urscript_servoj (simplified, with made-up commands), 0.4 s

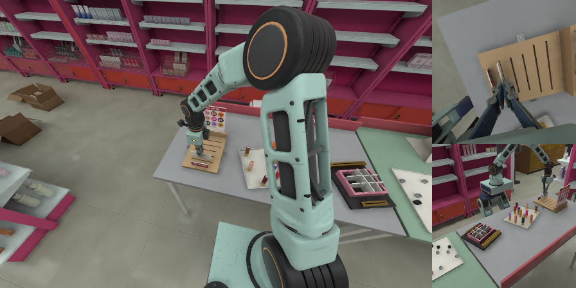R joints -24 35 23 105 -20 43 -31, 396 319 81, 1 0 -100, 100 -2 1, 2. Torso joints 361. Base. Camera -5 152 672, 62 14 -77, 22 -98 0
servoj([-0.4122, 0.6102, 0.3991, 1.8361, -0.3467, 0.7561, -0.5482])
rq_move(252)
set_torso([0.361])
set_base([0.000, 0.000, 0.0000])

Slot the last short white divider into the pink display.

servoj([-0.2679, 0.4280, 0.4288, 1.9168, -0.2407, 0.8474, -0.6197])
rq_move(255)
